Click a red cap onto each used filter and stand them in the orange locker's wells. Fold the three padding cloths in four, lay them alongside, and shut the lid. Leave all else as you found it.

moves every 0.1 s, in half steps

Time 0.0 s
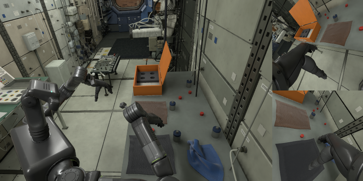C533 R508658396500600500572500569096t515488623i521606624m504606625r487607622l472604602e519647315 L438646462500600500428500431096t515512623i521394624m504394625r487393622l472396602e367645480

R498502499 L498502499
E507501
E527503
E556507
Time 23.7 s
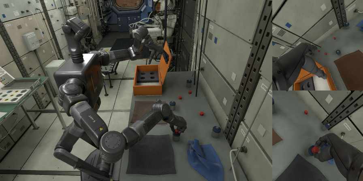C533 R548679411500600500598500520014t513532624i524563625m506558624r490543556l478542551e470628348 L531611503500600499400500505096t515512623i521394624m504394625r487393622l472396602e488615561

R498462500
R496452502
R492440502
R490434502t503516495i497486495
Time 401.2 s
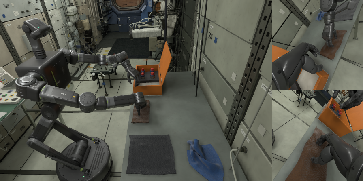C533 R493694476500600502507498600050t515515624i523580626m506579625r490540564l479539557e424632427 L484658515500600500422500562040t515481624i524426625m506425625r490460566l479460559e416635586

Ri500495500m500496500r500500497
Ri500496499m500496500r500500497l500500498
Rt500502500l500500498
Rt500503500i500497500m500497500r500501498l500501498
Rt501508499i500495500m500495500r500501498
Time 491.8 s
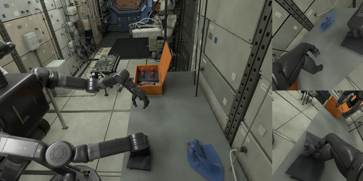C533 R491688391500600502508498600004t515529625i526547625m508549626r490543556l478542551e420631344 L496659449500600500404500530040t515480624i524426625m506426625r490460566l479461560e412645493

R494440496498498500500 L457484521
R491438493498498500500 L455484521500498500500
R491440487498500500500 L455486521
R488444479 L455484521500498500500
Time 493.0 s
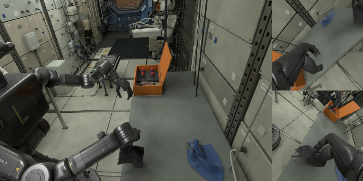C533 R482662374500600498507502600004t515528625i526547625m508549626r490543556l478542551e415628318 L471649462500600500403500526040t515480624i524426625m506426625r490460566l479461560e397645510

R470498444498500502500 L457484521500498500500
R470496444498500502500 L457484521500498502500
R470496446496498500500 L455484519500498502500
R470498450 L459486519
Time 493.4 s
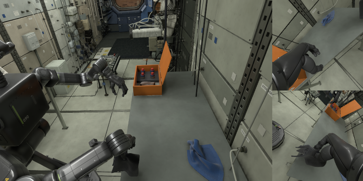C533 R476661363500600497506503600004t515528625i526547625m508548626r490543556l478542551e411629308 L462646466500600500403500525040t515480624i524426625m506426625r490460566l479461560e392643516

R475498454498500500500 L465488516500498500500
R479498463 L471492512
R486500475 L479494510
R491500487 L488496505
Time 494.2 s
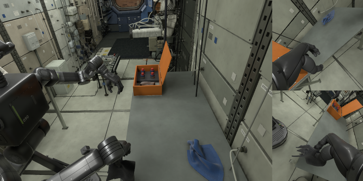C533 R472660355500600495506505600004t515528625i526547624m508548626r490543556l478542551e407629302 L456643469500600500403500524040t515480624i524426625m506426625r490460566l479461560e388642520

hold
hold
hold
hold
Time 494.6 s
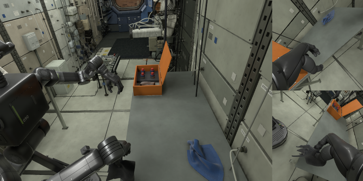C533 R472660355500600495506505600004t515528625i526547624m508548626r490543556l478542551e407629302 L456643469500600500403500524040t515480624i524426625m506426625r490460566l479461560e388642520

hold
hold
hold
hold
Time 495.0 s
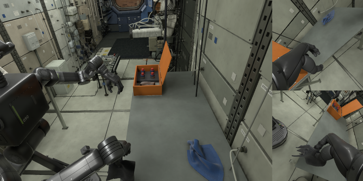C533 R472660355500600495506505600004t515528625i526547624m508548626r490543556l478542551e407629302 L456643469500600500403500524040t515480624i524426625m506426625r490460566l479461560e388642520

hold
hold
hold
hold
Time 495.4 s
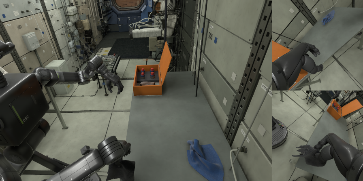C533 R472660355500600495506505600004t515528625i526547624m508548626r490543556l478542551e407629302 L456643469500600500403500524040t515480624i524426625m506426625r490460566l479461560e388642520

hold
hold
hold
B500502500
B501506500
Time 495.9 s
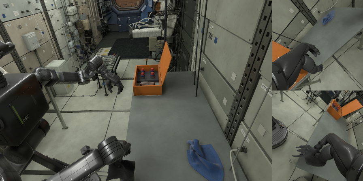C533 R472660355500600495506505600004t515528625i526547624m508548626r490543556l478542551e407629302 L456643469500600500403500524040t515480624i524426625m506426625r490460566l479461560e388642520

B502511500
B503518500
B504524500
B505530500
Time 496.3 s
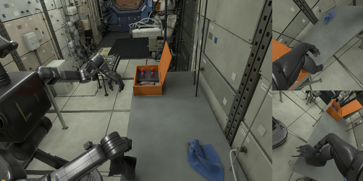C533 R474661362500600495506505600004t515528625i526547624m508548626r490543556l478542551e408629309 L458643476500600500403500524040t515480624i524426625m506426625r490460566l479461560e390642527

B506535501
B507540501
B507543500
B508548500
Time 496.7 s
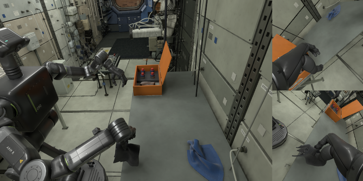C533 R478661379500600495506505600004t515528625i526547624m508548626r490543556l478542551e412629326 L462643493500600500403500524040t515480624i524426625m506426625r490460566l479461560e393642543

B509553501
B509557501
L498504504 B510559500
B510562500
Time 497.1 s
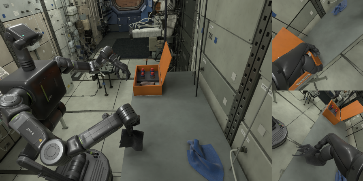C533 R483661402500600495506505600004t515528625i526547624m508548626r490543556l478542551e418630350 L467643516500600500403500524040t515480624i524426625m506426625r490460566l479461560e398642567

B510564501
B511566501
B511567501
B511566501
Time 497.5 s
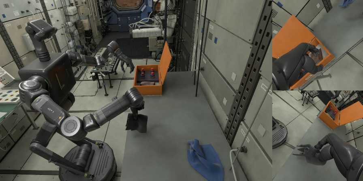C533 R490660432500600494506506600004t515528625i526547624m508548626r490543556l478542551e425629378 L474644546500600500403500523040t515480624i524426625m506426625r490460566l479461560e405642595

B511566501
B511565500
B511565500
B511564501
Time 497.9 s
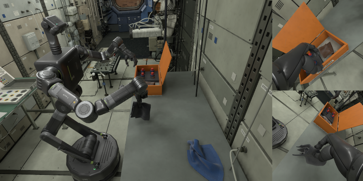C533 R497660460500600495506505600004t515528625i526547624m508548626r490543556l478542551e432629406 L480643574500600500403500523040t515480624i524426625m506426625r490460566l479461560e411642624

B510561501
B509559500
B509556500
R498502496 B509551501
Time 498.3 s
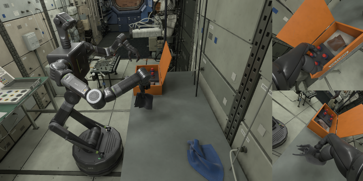C533 R503661485500600495506505600004t515528625i526547624m508548626r490543556l478542551e437630431 L486643599500600500403500523040t515480624i524426625m506426625r490460566l479461560e418642649

B508546501
B507543500
B506538500
B505533500
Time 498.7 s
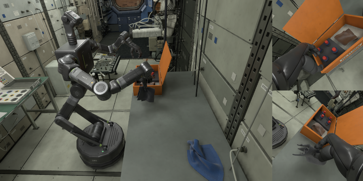C533 R507661505500600494505506600004t515528625i526547624m508548626r490543556l478542551e442629451 L490644619500600500403500523040t515480624i524426625m506426625r490460566l479461560e421642668

B505528501
B504523500
B503517500
B502511500
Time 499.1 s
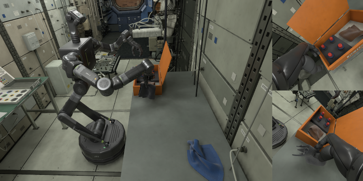C533 R510661515500600495505505600004t515528625i526547624m508548626r490543556l478542551e444630461 L493643629500600500403500523040t515480624i524426625m506426625r490460566l479461560e424642678

hold
hold
hold
hold
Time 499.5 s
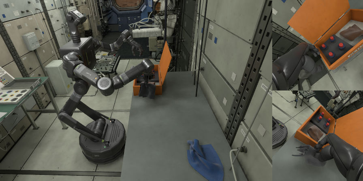C533 R510661516500600495505505600004t515528625i526547624m508548626r490543556l478542551e445630462 L493643629500600500403500523040t515480624i524426625m506426625r490460566l479461560e424642679

hold
L498502502
hold
hold
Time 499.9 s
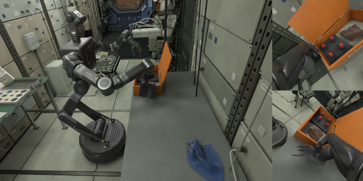C533 R510661516500600495505505600004t515528625i526547624m508548626r490543556l478542551e445629462 L493643630500600500403500523040t515480624i524426625m506426625r490460566l479461560e424642679

hold
hold
hold
R498502498
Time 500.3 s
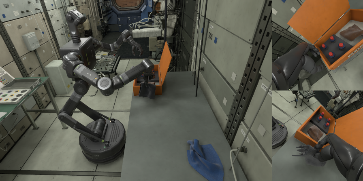C533 R510661516500600495505505600004t515528625i526547624m508548626r490543556l478542551e445629462 L493643630500600500403500523040t515480624i524426625m506426625r490460566l479461560e424642679

hold
hold
hold
hold
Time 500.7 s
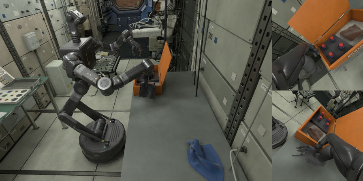C533 R510661516500600495505505600004t515528625i526547624m508548626r490543556l478542551e445630462 L493643630500600500403500523040t515480624i524426625m506426625r490460566l479461560e424642679

hold
hold
hold
hold
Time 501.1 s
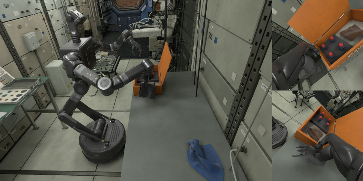C533 R510661516500600495505505600004t515528625i526547624m508548626r490543556l478542551e445630462 L493643630500600500403500523040t515480624i524426625m506426625r490460566l479461560e424642679

hold
hold
hold
hold
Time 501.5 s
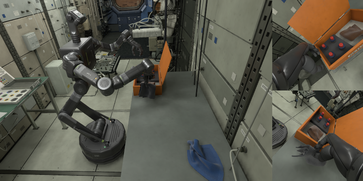C533 R510661516500600495505505600004t515528625i526547624m508548626r490543556l478542551e445630462 L493643630500600500403500523040t515480624i524426625m506426625r490460566l479461560e424642679

hold
hold
R498500506498500500500
R499502514494500500500
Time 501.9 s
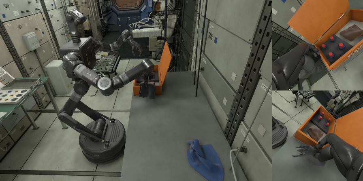C533 R510661516500600494505506600004t515528625i526547624m508548626r490543556l478542551e445629462 L493643630500600500403500523040t515480624i524426625m506426625r490460566l479461560e424642679

R501502524492500500500
R502502530488500501500
R502502536486500501500
R502502542484500499500
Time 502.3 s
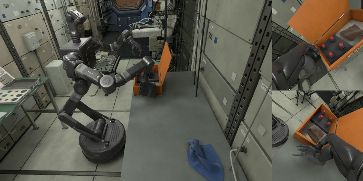C533 R511661522499599487505513599004t515528625i526546624m508548626r490543556l478542551e448628467 L493643630500600500403500523040t515480624i524426625m506426625r490460566l479461560e424642679

R502506542484502501500
R504506542484502501500
R504508542484500501500
R502508542484500499500
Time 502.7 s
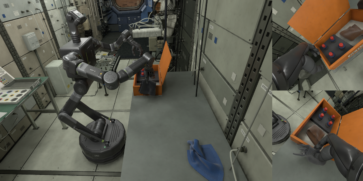C533 R512662530498597476506524597003t514528625i526546624m508548625r490543556l478542551e453626475 L493643630500600500403500523040t515480624i524426625m506426625r490460566l479461560e424642679

R502510542484500499500
R502512542484500501500t503531490
R502514540484500501500
R502516540482500501500
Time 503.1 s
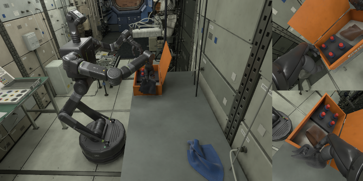C533 R513664538497594465506535594003t514529626i525546624m508547625r490543556l478542551e457624484 L493643630500600500403500523040t515480624i524426625m506426625r490460566l479461560e424642679

R500516540482500499500
R500518540482500501500
R502518538484500501500t504531489
R502520538486500501500
